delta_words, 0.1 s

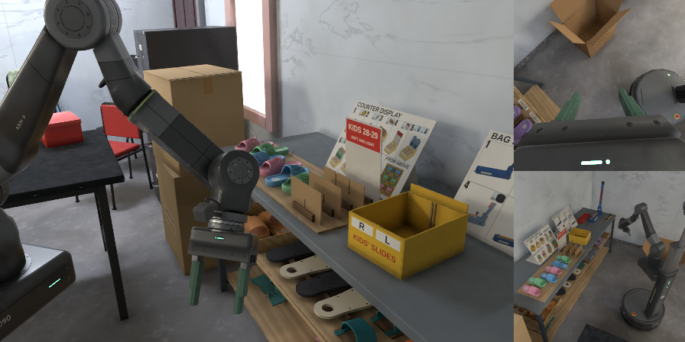R -87 460 607, -16 86 -49, -95 0 32, 71. Base. Camera 621, -1 35 94, 100 4 0

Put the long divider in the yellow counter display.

R left 1 near 1 B510510515
